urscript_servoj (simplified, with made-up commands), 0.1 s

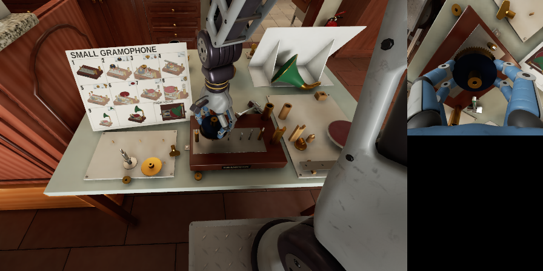R joints -20 16 130 0 34 -24, 682 136 125, 0 0 -100, 71 70 -1, 65, tips 20 -41 146, 18 40 146, -18 40 146, -18 -40 146. Torso joints 339. Base. Head -3 53. Camera 310 187 554, 61 -3 -79, -4 -100 0
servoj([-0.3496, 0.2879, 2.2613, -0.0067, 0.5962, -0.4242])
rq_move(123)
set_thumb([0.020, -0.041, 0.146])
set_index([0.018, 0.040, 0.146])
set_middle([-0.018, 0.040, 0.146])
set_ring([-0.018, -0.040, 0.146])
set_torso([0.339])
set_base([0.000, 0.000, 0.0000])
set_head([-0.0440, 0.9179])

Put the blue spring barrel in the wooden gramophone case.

servoj([-0.3485, 0.2894, 2.2600, -0.0073, 0.5944, -0.4246])
rq_move(153)
set_thumb([0.018, -0.007, 0.137])
set_index([0.021, -0.009, 0.127])
set_middle([-0.015, -0.008, 0.128])
set_ring([-0.015, 0.009, 0.127])
set_base([0.000, 0.000, -0.0001])
